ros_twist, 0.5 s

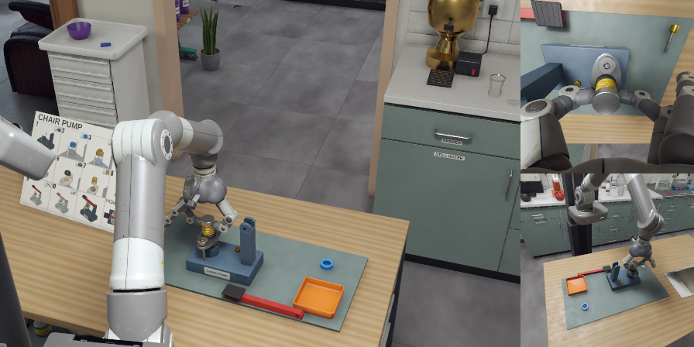R 680 4 135, 0 0 -100, 24 97 0, 29, tips 0 -29 157, 30 112 167, 0 23 160, -30 114 165. Camera -760 -340 1285, 83 11 -55, 13 -99 -1

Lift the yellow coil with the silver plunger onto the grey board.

twist: {linear: {x: 0.003, y: -0.001, z: 0.126}, angular: {x: 0.00, y: 0.00, z: 0.00}}
gripper: {position: 0.014}
thumb: {thumb_x: 0.000, thumb_y: 0.000, thumb_z: 0.000}
index: {index_x: 0.000, index_y: -0.020, index_z: 0.011}
middle: {middle_x: 0.000, middle_y: 0.000, middle_z: 0.000}
ring: {ring_x: 0.000, ring_y: -0.024, ring_z: 0.013}
